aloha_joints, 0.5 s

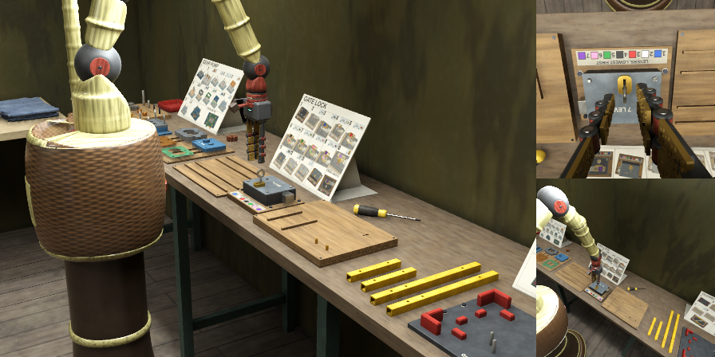R joints -3 16 35 105 1 23 -14, 501 25 155, 0 0 -100, -27 96 0, 29. Torso joints 410. Base. Camera -19 -1983 801, 25 91 -33, 96 -27 -1
[-0.049, 0.275, 0.615, 1.838, 0.011, 0.407, -0.236, 0.22, 0.410, 0.000, 0.000, 0.000]

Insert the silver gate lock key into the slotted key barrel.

[-0.048, 0.110, 0.586, 1.967, 0.010, 0.478, -0.235, 0.45, 0.410, 0.000, 0.000, 0.000]
